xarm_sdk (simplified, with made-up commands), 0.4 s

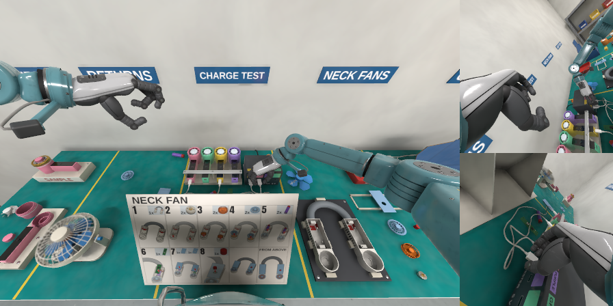R 499 -126 57, 1 0 -100, -6 100 0, 23, tips 15 26 125, 21 65 125, 4 63 125. L 455 180 403, 29 -41 -87, -50 71 -50, 19, tips 17 -23 106, 17 -71 108, 6 -43 74. Base. Head 0 46. Camera 136 0 602, 70 0 -72, 0 -100 0
right.set_servo_cartesian([499.2, -126.3, 57.1, 179.8, 0.8, -176.8])
right.set_gripper_position(207)
right.move_thumb(14.9, 26.0, 124.7)
right.move_index(20.8, 65.5, 125.0)
right.move_middle(4.4, 63.2, 124.7)
left.set_servo_cartesian([455.0, 179.7, 403.0, -150.0, -0.3, -144.8])
left.set_gripper_position(170)
left.move_thumb(16.7, -22.9, 106.4)
left.move_index(17.0, -70.9, 107.7)
left.move_middle(6.1, -43.4, 74.1)
base.move(0.0, 0.0, 0.0)
head.move(-0.1, 45.7)

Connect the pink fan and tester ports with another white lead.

right.set_servo_cartesian([498.6, -125.4, 61.1, 179.8, 0.8, -176.8])
right.set_gripper_position(224)
right.move_thumb(15.2, 27.1, 124.1)
right.move_index(20.7, 65.2, 125.0)
right.move_middle(4.4, 70.7, 125.4)
left.set_servo_cartesian([455.2, 180.0, 402.8, -150.0, -0.3, -144.8])
left.set_gripper_position(174)
left.move_thumb(16.7, -22.8, 106.6)
left.move_index(16.7, -70.8, 107.7)
left.move_middle(6.1, -43.6, 74.0)
base.move(0.2, 0.0, 0.0)
